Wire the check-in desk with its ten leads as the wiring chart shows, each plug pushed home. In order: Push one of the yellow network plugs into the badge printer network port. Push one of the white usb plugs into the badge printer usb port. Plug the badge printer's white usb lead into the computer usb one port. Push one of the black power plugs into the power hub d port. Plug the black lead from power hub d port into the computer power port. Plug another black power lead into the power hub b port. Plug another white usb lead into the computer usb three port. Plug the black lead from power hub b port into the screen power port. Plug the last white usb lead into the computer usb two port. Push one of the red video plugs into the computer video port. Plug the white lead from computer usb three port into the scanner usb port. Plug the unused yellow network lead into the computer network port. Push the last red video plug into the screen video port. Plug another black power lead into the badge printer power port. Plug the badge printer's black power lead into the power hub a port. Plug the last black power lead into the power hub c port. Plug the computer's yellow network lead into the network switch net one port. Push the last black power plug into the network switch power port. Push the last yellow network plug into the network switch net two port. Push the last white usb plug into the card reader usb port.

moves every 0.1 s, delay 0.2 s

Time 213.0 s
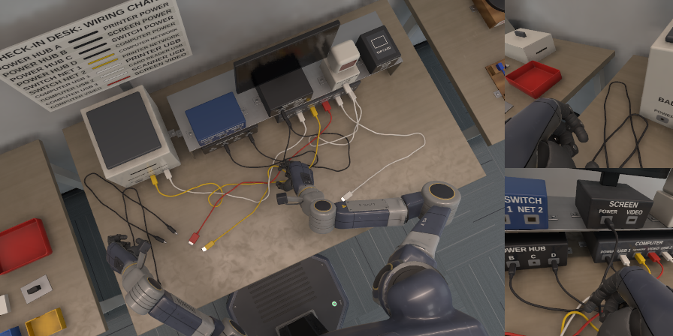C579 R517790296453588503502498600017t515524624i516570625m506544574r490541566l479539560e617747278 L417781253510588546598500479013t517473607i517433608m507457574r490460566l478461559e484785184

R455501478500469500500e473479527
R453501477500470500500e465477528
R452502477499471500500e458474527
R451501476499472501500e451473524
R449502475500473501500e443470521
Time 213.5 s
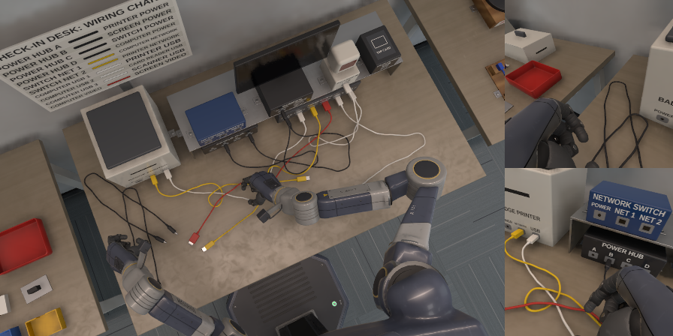C579 R492791283461589475446499584017t515524624i516570625m506544574r490541566l479539560e600735293 L416780253510588546598500479013t517473607i517433608m507457574r490460566l478461559e484784184

R449505473500476500500e436472514
R451508472500479500500e435477505
R462508477500486501500e450487499
R476507484500494501500
R489504492
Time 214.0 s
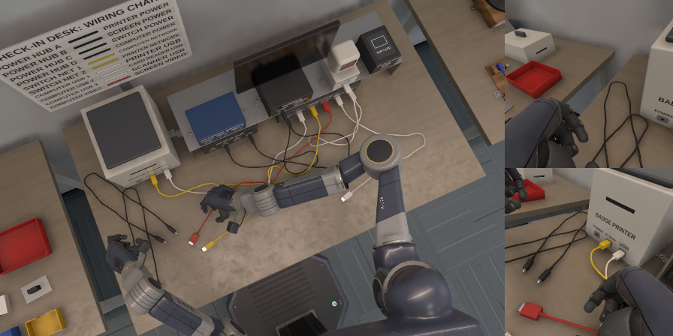C579 R466795267476589460414500551017t515524624i516570625m506544574r490541566l479539560e568722298 L416781253510588546598500479013t517473607i517433608m507457574r490460566l478461559e484784183

R497500498500500501500
hold
hold
hold
hold
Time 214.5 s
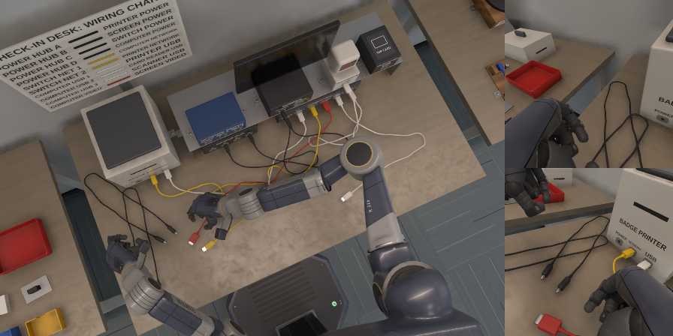C579 R461797265477588459413500549017t515524624i516570625m506544574r490541566l479539560e565723298 L416781253510588546598500479013t517473607i517433608m507457574r490460566l478461559e484785184

R501500500
R502500500
hold
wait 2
R497502492
R494505485500501500500
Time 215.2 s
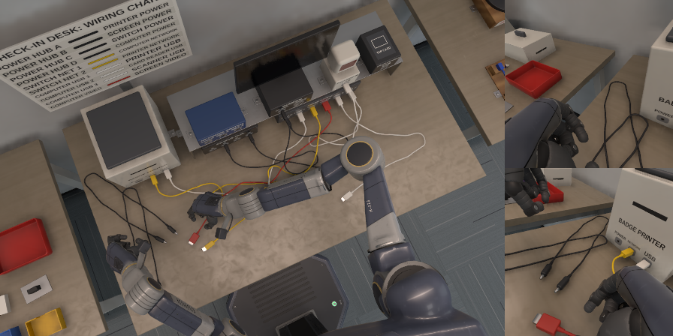C579 R462797265477588459413500549017t515524624i516570625m506544574r490541566l479539560e566723298 L416781253510588546598500479013t517473607i517433608m507457574r490460566l478461559e484785184

R493507482500503500500
R493508482500503500500
R494513485500502500500
R497517491e494515493
R499514496
